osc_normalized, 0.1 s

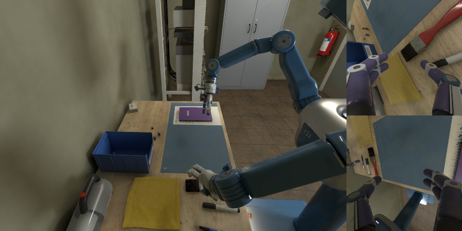R 568 -233 147, 11 52 -84, 0 -85 -53, 91, tips 0 -59 146, 12 48 147, -12 50 147. L 621 161 102, 27 -57 -77, -65 49 -59, 69, tips 0 44 146, 12 -42 146, -12 -42 146. Camera 672 555 683, 8 -81 -58, -100 -7 -3

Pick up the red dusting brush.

[0.011, 0.102, 0.056, 0.080, 0.016, 0.004, -0.17, 0.000, 0.016, 0.000, 0.000, -0.022, 0.000, 0.000, -0.022, 0.000, -0.022, -0.025, -0.023, 0.107, -0.013, -0.126, -0.19, 0.000, 0.000, 0.000, 0.000, 0.000, 0.000, 0.000, 0.000, 0.000]
